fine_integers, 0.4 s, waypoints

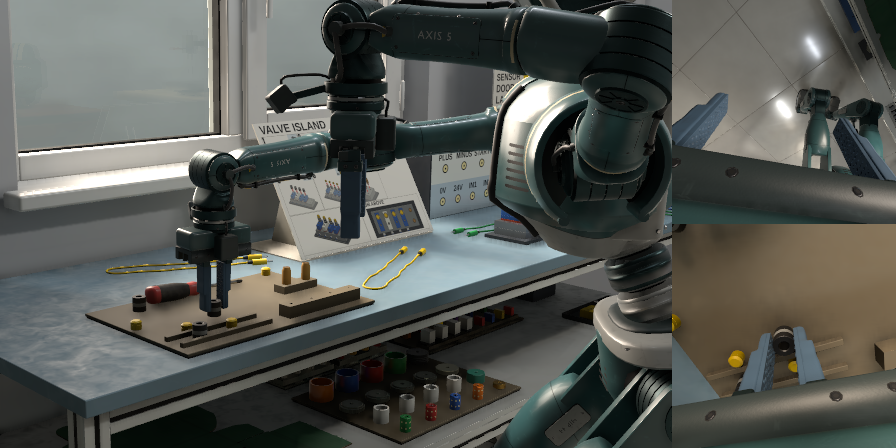R 587 -3 40, 1 0 -100, -71 -70 -1, 21. L 348 370 259, 0 0 -100, 0 -100 0, 110. Base. Camera 287 1441 475, 7 -98 -21, -100 -8 1
58665,-334,3970,-28963,12083,-201,2079,34796,37001,25885,-31412,-20,4,11000,0,0,0

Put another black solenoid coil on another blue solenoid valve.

57566,-1689,13402,-28954,12094,-202,0,34757,36994,25881,-31412,-20,-4,11000,-33,-46,0
